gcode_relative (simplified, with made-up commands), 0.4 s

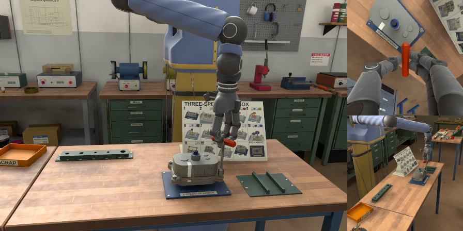R 844 -43 199, -4 3 -100, -69 73 5, 12, tips 0 -17 177, 15 16 178, -15 18 178. Base. Camera 1659 -272 552, -95 6 -31, 6 100 2

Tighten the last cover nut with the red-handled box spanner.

G91 G1 X0.0 Y0.3 Z-0.6 A0.0 B0.4 C-42.2 S0.5
